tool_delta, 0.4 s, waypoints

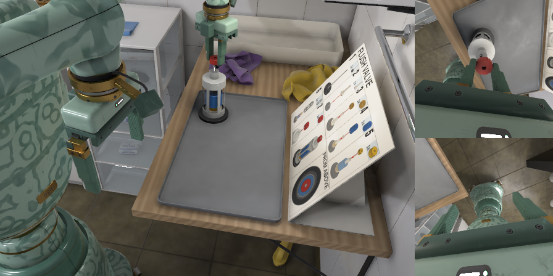R -136 380 395, 0 100 0, -38 0 -93, 110. L 24 495 916, 0 100 -1, 73 -1 -69, 31. Base. Camera 1503, 0 65 76, 100 0 0

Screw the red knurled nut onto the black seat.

R500500500 L503495503500500500490 B500500500
